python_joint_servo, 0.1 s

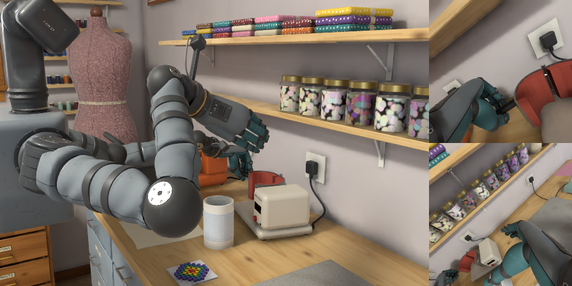R joints 76 66 -34 135 -114 91 -46, 444 -177 347, 58 67 -47, 65 -72 -23, 96, tips 15 -12 123, 21 106 124, 4 106 125, -13 107 122, -28 104 102. L joints 59 22 -41 58 20 -45 39, 711 193 99, 41 -7 -91, -90 -15 -40, 11, tips 15 -27 125, 21 -55 125, 4 -51 125, -12 -52 122, -28 -53 109. Torso joints 755. Camera -17 -911 508, 47 85 -22, 88 -48 0
right.servo_j([1.319, 1.157, -0.587, 2.352, -1.981, 1.587, -0.808])
right.gripper.move(0.096)
right.move_thumb(0.015, -0.012, 0.123)
right.move_index(0.021, 0.106, 0.124)
right.move_middle(0.004, 0.106, 0.125)
right.move_ring(-0.013, 0.107, 0.122)
right.move_little(-0.028, 0.104, 0.102)
left.servo_j([1.031, 0.388, -0.714, 1.021, 0.341, -0.784, 0.676])
left.gripper.move(0.011)
left.move_thumb(0.015, -0.027, 0.125)
left.move_index(0.021, -0.055, 0.125)
left.move_middle(0.004, -0.051, 0.125)
left.move_ring(-0.012, -0.052, 0.122)
left.move_little(-0.028, -0.053, 0.109)
torso.move(0.755)

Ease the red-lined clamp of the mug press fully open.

left.servo_j([1.075, 0.388, -0.729, 0.920, 0.490, -0.700, 0.517])
left.gripper.move(0.006)
left.move_thumb(0.015, -0.031, 0.124)
left.move_index(0.021, -0.051, 0.125)
left.move_ring(-0.012, -0.050, 0.122)
left.move_little(-0.028, -0.052, 0.109)
